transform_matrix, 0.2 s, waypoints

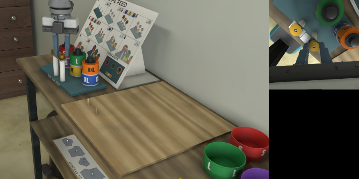R 396 -26 942, -1 0 -100, 81 -58 -1, 25. Camera 41 -984 1319, 51 73 -45, 84 -54 7
matrix: 0.583 0.813 -0.008 0.396 0.813 -0.583 0.001 -0.026 -0.003 -0.007 -1.000 0.942; gripper: 0.025

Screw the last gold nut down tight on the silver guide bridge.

matrix: 0.896 0.444 -0.011 0.395 0.444 -0.896 0.003 -0.025 -0.009 -0.007 -1.000 0.943; gripper: 0.023
